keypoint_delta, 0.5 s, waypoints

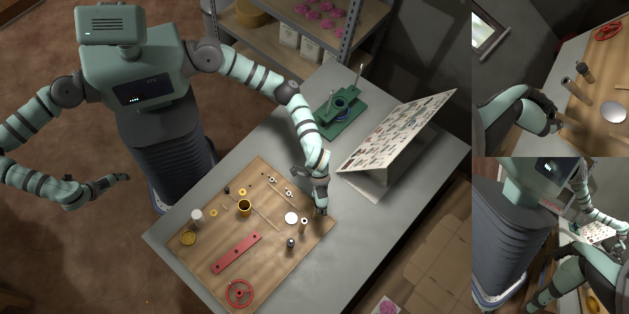R -503 1269 545, -8 96 26, 86 -7 51, 81, tips 13 -10 103, 18 89 104, 3 90 105. L 203 1314 461, 0 100 0, -24 0 97, 15, tips 13 -26 104, 18 -52 105, 4 -53 105. Base. Camera 1447, -5 89 45, 100 6 0

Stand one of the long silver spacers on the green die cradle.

L511446535501500487499500516t501486496i499509497m500504498 B500500500
